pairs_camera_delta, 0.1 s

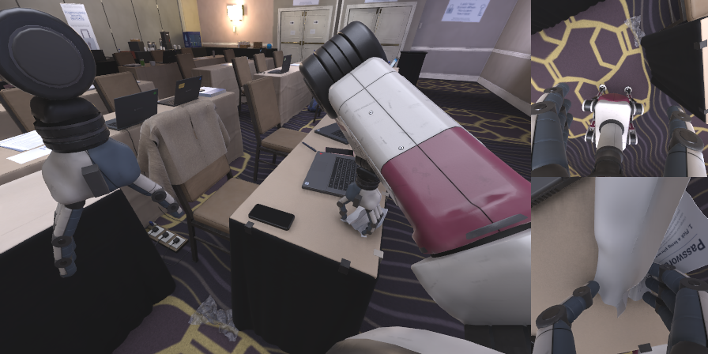R 289 141 696, 2 82 57, 75 36 -55, 62, tips 0 -37 145, 23 41 147, 0 43 147, -23 39 146. L -214 81 332, 0 83 55, 80 -33 50, 126, tips 0 76 145, 23 -74 147, 0 -74 147, -23 -74 147. Camera 521, 0 -83 -55

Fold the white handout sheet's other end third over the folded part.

R: position x=-1 y=+0 z=+2 rotation rx=+0.3 ry=-0.4 rz=+0.6 grip=-2 index index_x=+0 index_y=+0 index_z=+0 middle middle_x=+0 middle_y=-2 middle_z=+0 ring ring_x=+0 ring_y=-5 ring_z=+1 | L: position x=+0 y=+0 z=+1 rotation rx=-0.1 ry=+0.0 rz=+0.0
